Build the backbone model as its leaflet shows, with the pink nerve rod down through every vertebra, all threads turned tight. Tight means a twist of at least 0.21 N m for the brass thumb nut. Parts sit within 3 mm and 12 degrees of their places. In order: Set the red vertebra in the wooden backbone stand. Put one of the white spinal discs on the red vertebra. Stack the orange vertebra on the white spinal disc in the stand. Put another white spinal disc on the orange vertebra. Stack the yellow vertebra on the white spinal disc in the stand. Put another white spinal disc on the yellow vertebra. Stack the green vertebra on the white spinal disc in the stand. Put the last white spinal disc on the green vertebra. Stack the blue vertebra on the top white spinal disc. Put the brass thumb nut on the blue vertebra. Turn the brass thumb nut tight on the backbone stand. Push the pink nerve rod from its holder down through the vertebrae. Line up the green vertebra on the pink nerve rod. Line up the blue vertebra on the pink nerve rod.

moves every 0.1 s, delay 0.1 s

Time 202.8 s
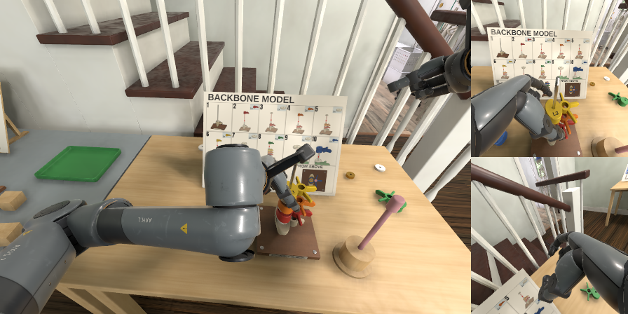C539 R595541360459564565589511545026t517517607i527575609m506544575r487540566e628531240 L531585323559580506521492403044t517495624i527413625m506456575r487460567e427586300 E503539

L500500499499492500500
L500500499500495500500t500496500i500506500m500500499r500500498
Lt500502500i500499500m500501500r500499500
Lt500498500i500504500m500500499r500500499
Lt500502500i500502500m500500501r500500501
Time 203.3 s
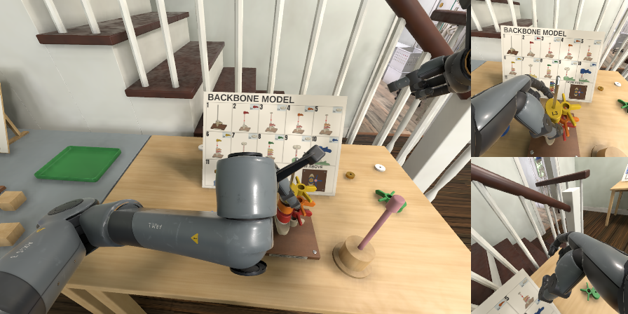C539 R595540360459564565589511545026t517517607i527575609m506544575r487540566e628531240 L531585323558580511530491405040t517492624i527416625m506456575r487460566e430586301 E503539

Lt500499500i500504500
Lt500499500i500505500
Li500505500
Lt500498500i500505500
Li500506500
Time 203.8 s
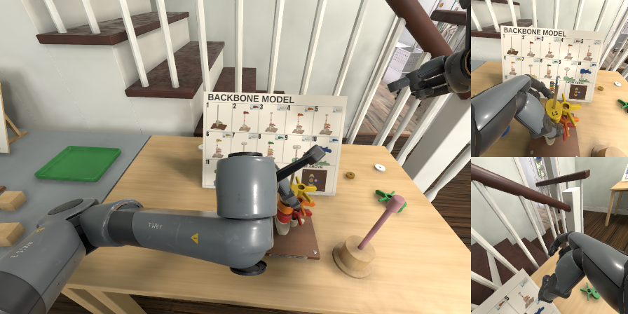C539 R595540360459564565589511545026t517517607i527575609m506544575r487540566e628531240 L531585323558580511530491405035t517491624i526423625m506456575r487460567e430586301 E503539

Lt500498500i500506500
Lt500497500i500501500
hold
Lt500496500
Lt500496500
Lt500496500
Lt500495500
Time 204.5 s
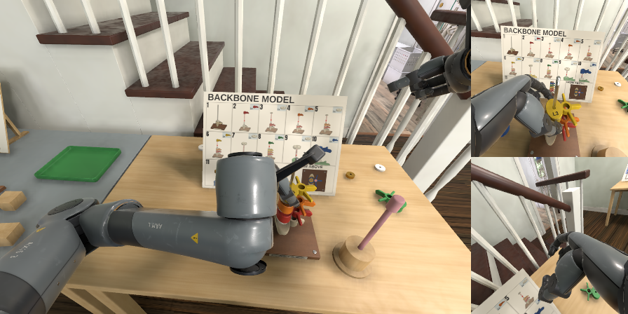C539 R595540360459564565589512545026t517517607i527575609m506544575r487540566e628531240 L531585323558580511530491405029t517485624i526425625m506456575r487460567e430586301 E503539

Lt500499499i500503499
Lt500495499i499508499m500500498r500500499
Lt500491499i499513498m500500497r500500497
L500500500t501488499i499513498
Lt501487498i499513497m500500497r500500497
Lm500500497r500500497
